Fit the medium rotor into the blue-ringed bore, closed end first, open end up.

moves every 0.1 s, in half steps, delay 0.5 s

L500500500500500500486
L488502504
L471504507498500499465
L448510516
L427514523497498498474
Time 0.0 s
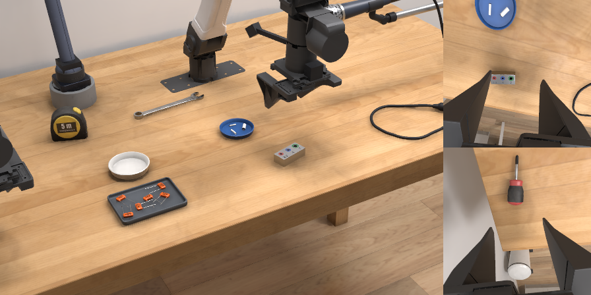C533 R396681492499600502586499551075 L523684567499600501586501551075

L419518528495498497500
L425518527
L439524519496498495500
L455532513
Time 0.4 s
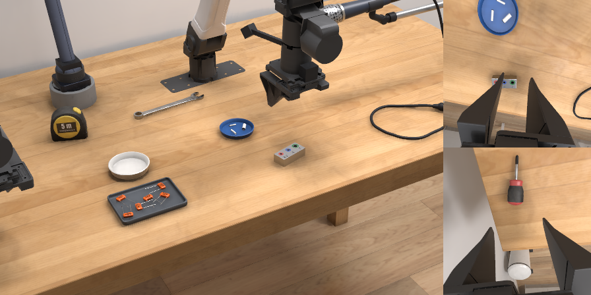C533 R396681492499600502586499551075 L520685568499600501586501551031

L473532508
L488526504497500498500
L497514501
L500506500
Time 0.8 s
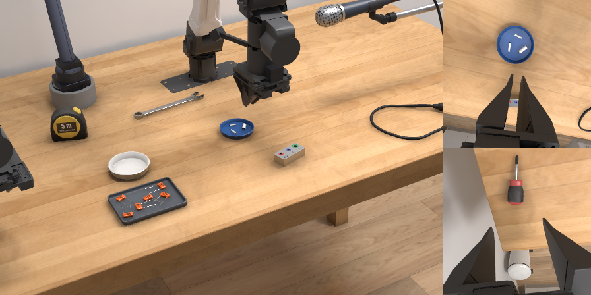C533 R396681492499600502586499550075 L503689573501600499586500551013

hold
hold
L502500501
L500508500
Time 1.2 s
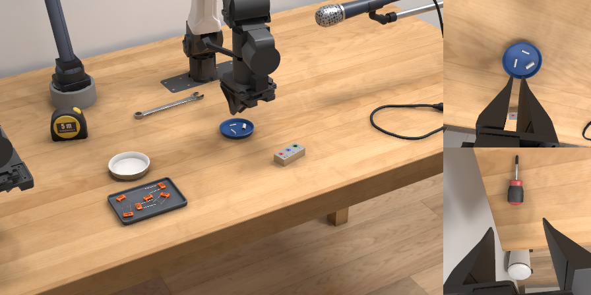C533 R396681492499600502586499550075 L499694575501600498586500552013

L497516501
L499526502
L498534503499498497500
L498540503
L499540502
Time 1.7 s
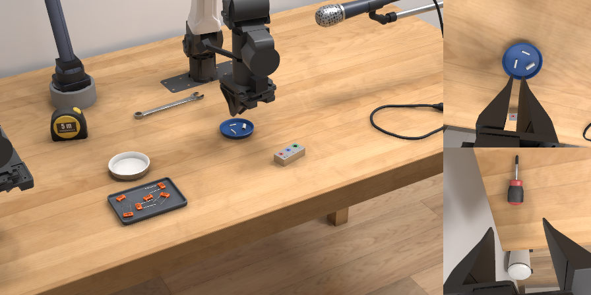C533 R396681492499600502586499551075 L499695575501600497586500552013

L500532500
L500522500
L502514501
L502508501
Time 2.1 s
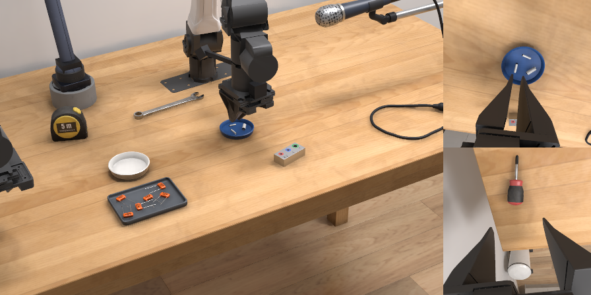C533 R396681492499600502586499550075 L498700575502600497585500552013

hold
hold
L502504501501500498497
hold
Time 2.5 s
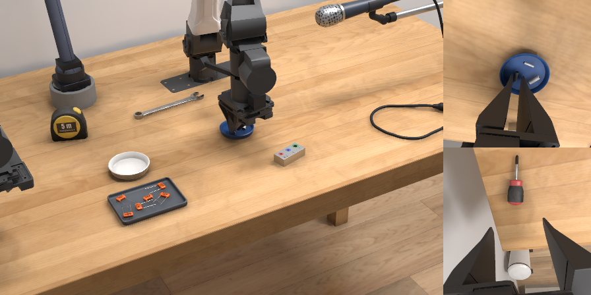C533 R396681492499600502586499551075 L498705575502600497585500552013

L500504500500500500497
hold
L499504502501500498497
hold
hold
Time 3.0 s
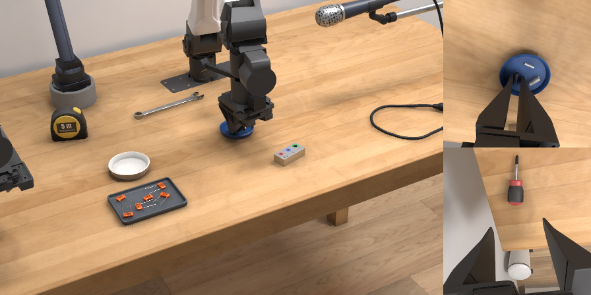C533 R396681492499600502586499551075 L498705575502600497585500552010

hold
L500492500
L499482502500500500506
L498474499
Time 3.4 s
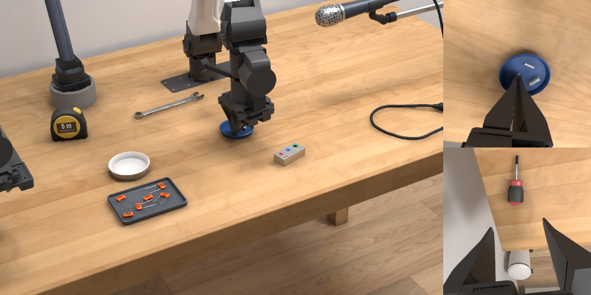C533 R396681492499600502586499550075 L498705575502600497585500552003

L498474496498492499500
L501482496497454501500
L499490497496414502500
L502494497496390502500
L499498502498386503500
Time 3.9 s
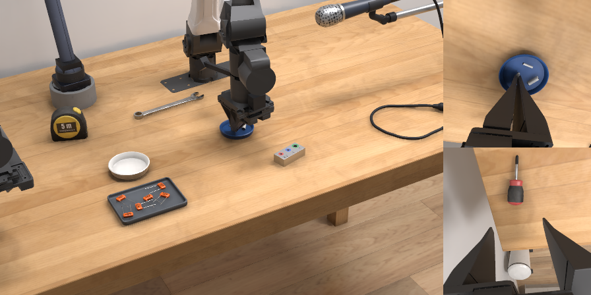C533 R396681492499600502586499551075 L498704576502600498585499552003

L499500502498384503500
L499500502498382503500
L501500498495384504500
L501500498494392501500
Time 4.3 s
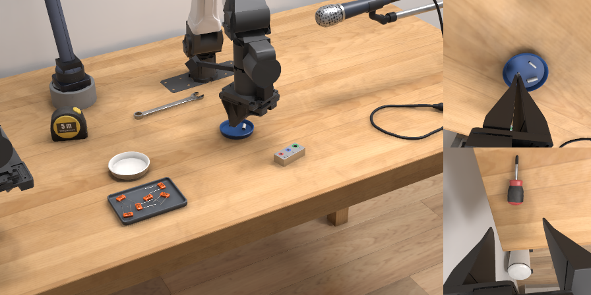C533 R396681492499600502586499550075 L498701575503600497559501581003

L503500499496428502500
L503498499497468501500
hold
hold
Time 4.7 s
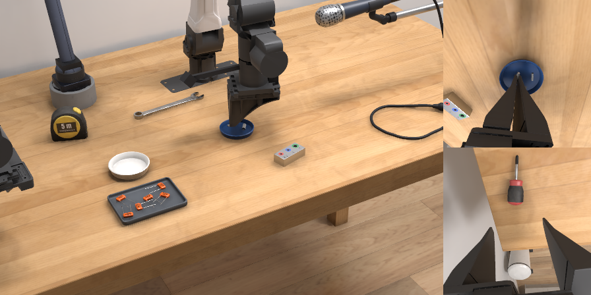C533 R396681492499600502586499550075 L498701575502600498482502598003

L503504499
L502510501499502502500
L499514502
L500518500500500500500
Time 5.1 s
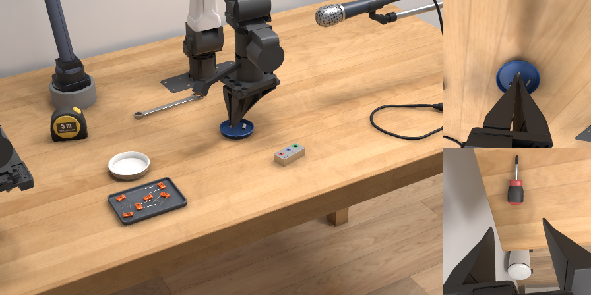C533 R396681492499600502586499551075 L498701575502600498444503583003

L500518500
L501514498
hold
L502504501
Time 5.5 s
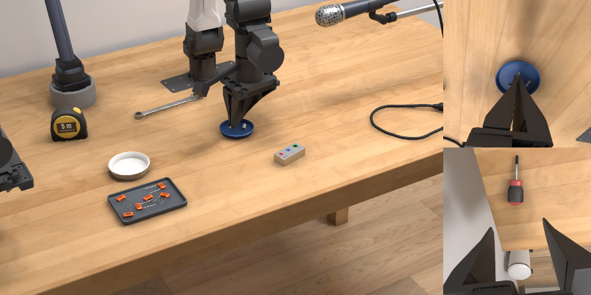C533 R396681492499600502586499550075 L498703575502600497444504583003

hold
hold
L497506501
L499508502
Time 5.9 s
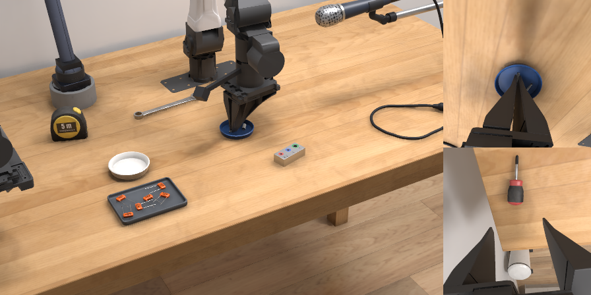C533 R396681492499600502586499551075 L498705575502600497444504583003

hold
L498504499
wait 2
L500504500500500500510
hold
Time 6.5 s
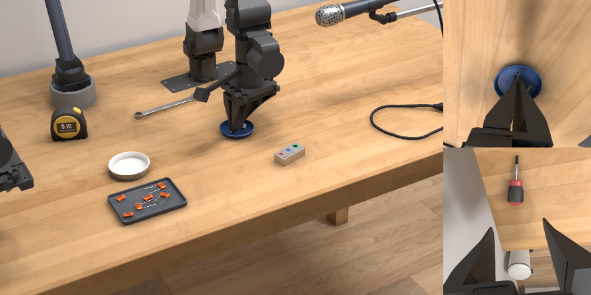C533 R396681492499600502586499551075 L498705575502600497444504583003

hold
hold
L502498501
L502484501
L500468500
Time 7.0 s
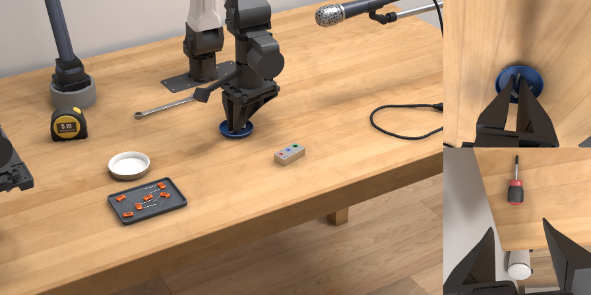C533 R396681492499600502586499551075 L498705575502600497444504583013

L501454498
L502456497498524499500
L501474498499568497500
L501490498501602496500
L500498500502616497500
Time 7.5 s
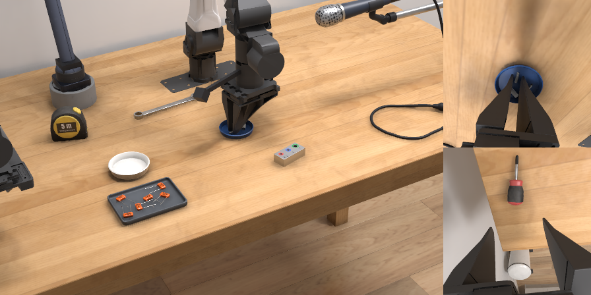C533 R396681492499600502586499550075 L498704576501600498444503583013

L499500502504618498500
L499500502505618496500
L499500502503618495500
L500500500502620497500
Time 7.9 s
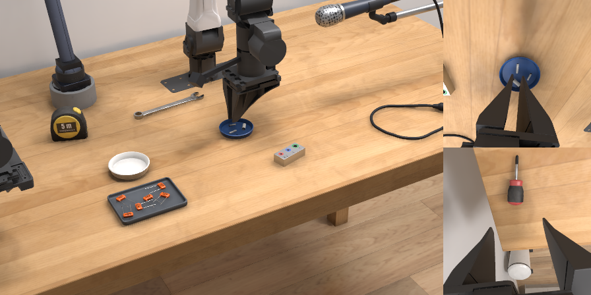C533 R396681492499600502586499550075 L498698575502600497461504592013

L499500502504616498500
L500502500505616496500
L500502500503618495500
L500500500502620497500
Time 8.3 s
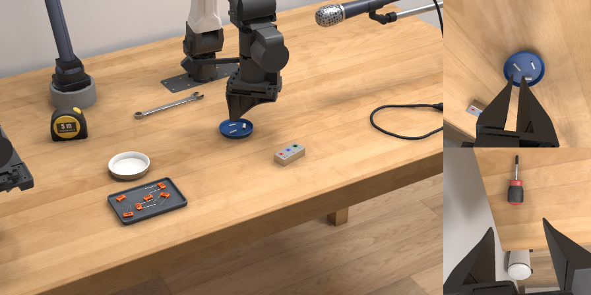C533 R396681492499600502586499550075 L498697575502600497539502592013

L501500503503618495500
L499500504503618495500
L501496503496596502500
L500494500485556512500
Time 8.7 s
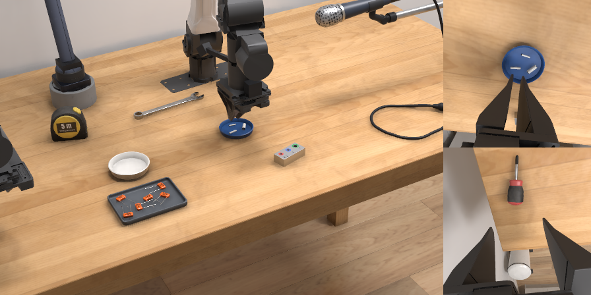C533 R396681492499600502586499551075 L498698575502600497597499524013

L498492496477528520500
L499492497473516525500
L499492497472512527500
L498492499472512527500
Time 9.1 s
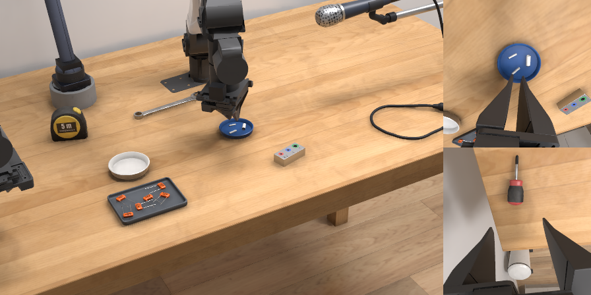C533 R396681492499600502586499551075 L498698576501600497584497446013

L498494499475512527500
L498494499475514527500
L498496499474514528500
L500496500472512527500
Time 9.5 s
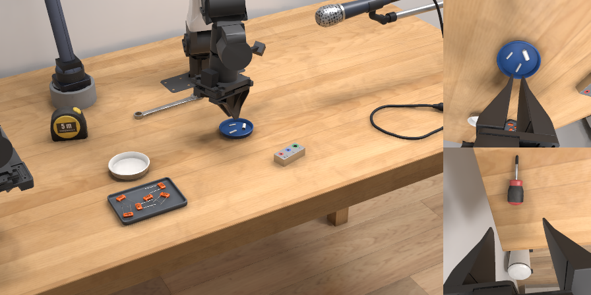C533 R396681492499600502586499551075 L498696575486598483572499430013

L501494498473512525500
L501492498474512524500
L501494498478510522500
L499498502484508521500
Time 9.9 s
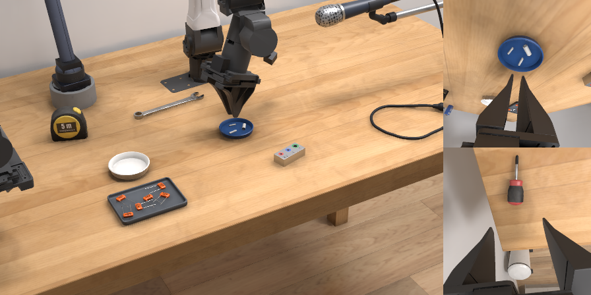C533 R396681492499600502586499551075 L498695576466589470566500425013

L498500503489506517500
L498500503492504512500
hold
L500500500
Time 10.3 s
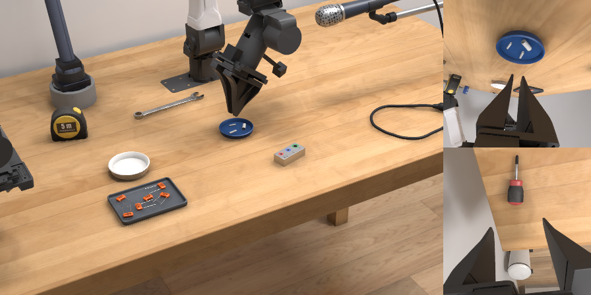C533 R396681492499600502586499551075 L498694575449575459559496420013

L500500500499500502500
hold
hold
L499510502
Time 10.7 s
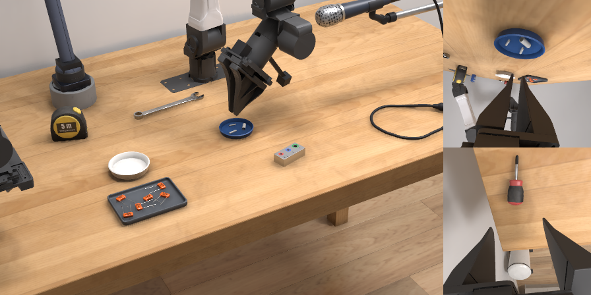C533 R396681492499600502586499550075 L498694576441567456557496418013

L501520503
L499528504
L499530504501500503500
L499532502
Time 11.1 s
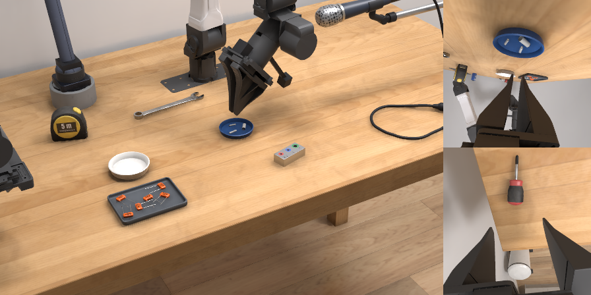C533 R396681492499600502586499551075 L498694575441566455557494418013

L498532499
L499526497
L501518498
L500510500
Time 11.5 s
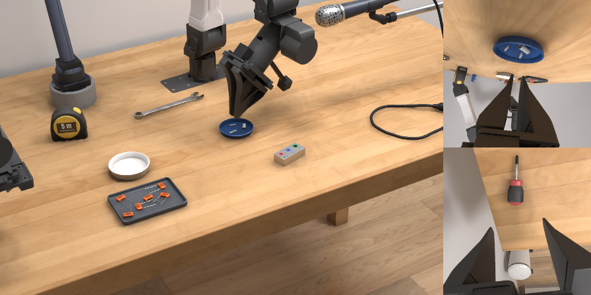C533 R396681492499600502586499551075 L499697576440566455557495418013

L499506502501498503500
hold
hold
L500504500
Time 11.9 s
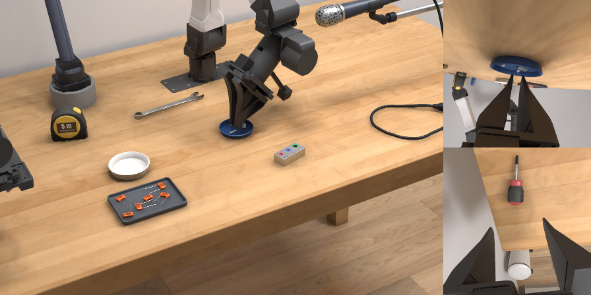C533 R396681492499600502586499551075 L498702576440566455556496418013

L500506500
L500508500
hold
L500504500
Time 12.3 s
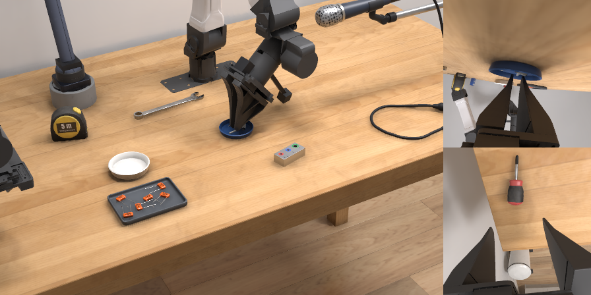C533 R396681492499600502586499550075 L499703576440566455557496418013

hold
hold
L500504500500500500497
hold
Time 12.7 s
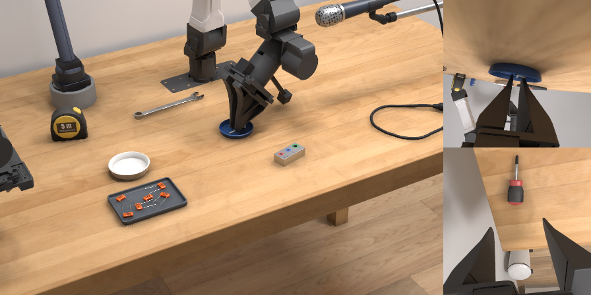C533 R396681492499600502586499550075 L499704576440566455557496418013

L502504501499500502497
hold
L499504502500500500497
hold
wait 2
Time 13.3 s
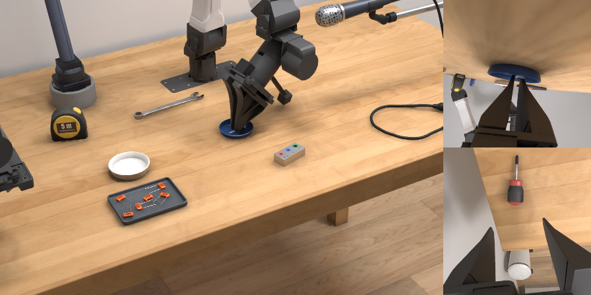C533 R396681492499600502586499550075 L499704576440566455557496418010

L502498501504500493500
L501490498508502484506
L506480494513502473500
L512472486515504467500
